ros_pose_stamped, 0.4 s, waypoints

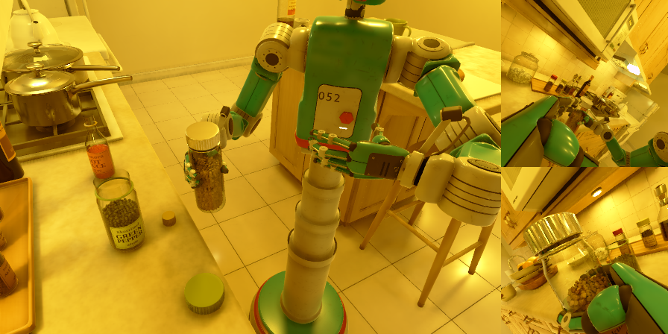R 357 -190 117, 70 70 -12, 71 -70 8, 39, tips 11 3 82, 13 55 82, 0 50 85, -8 52 81, -18 56 72. L 364 16 243, -83 -56 0, -56 83 0, 63, tips 10 16 77, 14 -77 79, 3 -78 78, -8 -78 75, -19 -76 62. Camera 777 2 463, -78 -22 -59, -29 96 2
right_pose: {position: {x: 0.3568, y: -0.1899, z: 0.1165}, orientation: {x: -0.680, y: -0.313, z: -0.622, w: 0.231}}
right_gripper: {position: 0.0395}
right_thumb: {thumb_x: 0.0109, thumb_y: 0.0028, thumb_z: 0.0815}
right_index: {index_x: 0.0131, index_y: 0.0546, index_z: 0.0821}
right_middle: {middle_x: 0.0002, middle_y: 0.0498, middle_z: 0.0849}
right_ring: {ring_x: -0.0084, ring_y: 0.0521, ring_z: 0.0813}
right_little: {little_x: -0.0182, little_y: 0.0556, little_z: 0.0720}
left_pose: {position: {x: 0.3644, y: 0.0157, z: 0.2429}, orientation: {x: 0.207, y: -0.676, z: 0.206, w: 0.676}}
left_gripper: {position: 0.0634}
left_thumb: {thumb_x: 0.0096, thumb_y: 0.0158, thumb_z: 0.0768}
left_index: {index_x: 0.0136, index_y: -0.0769, index_z: 0.0787}
left_middle: {middle_x: 0.0026, middle_y: -0.0785, middle_z: 0.0778}
left_ring: {ring_x: -0.0081, ring_y: -0.0785, ring_z: 0.0755}
left_little: {little_x: -0.0187, little_y: -0.0764, little_z: 0.0616}

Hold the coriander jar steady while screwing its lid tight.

right_pose: {position: {x: 0.3684, y: -0.3059, z: 0.1179}, orientation: {x: -0.719, y: -0.203, z: -0.652, w: 0.127}}
right_gripper: {position: 0.0246}
right_thumb: {thumb_x: 0.0101, thumb_y: 0.0388, thumb_z: 0.0735}
right_index: {index_x: 0.0140, index_y: 0.0358, index_z: 0.0792}
right_middle: {middle_x: 0.0035, middle_y: 0.0253, middle_z: 0.0740}
right_ring: {ring_x: -0.0071, ring_y: 0.0447, ring_z: 0.0801}
right_little: {little_x: -0.0178, little_y: 0.0506, little_z: 0.0729}
left_pose: {position: {x: 0.3644, y: 0.0160, z: 0.2429}, orientation: {x: 0.205, y: -0.676, z: 0.207, w: 0.676}}
left_thumb: {thumb_x: 0.0100, thumb_y: 0.0169, thumb_z: 0.0767}
left_index: {index_x: 0.0144, index_y: -0.0796, index_z: 0.0768}
left_middle: {middle_x: 0.0028, middle_y: -0.0786, middle_z: 0.0779}
left_ring: {ring_x: -0.0084, ring_y: -0.0785, ring_z: 0.0755}
left_little: {little_x: -0.0189, little_y: -0.0767, little_z: 0.0616}
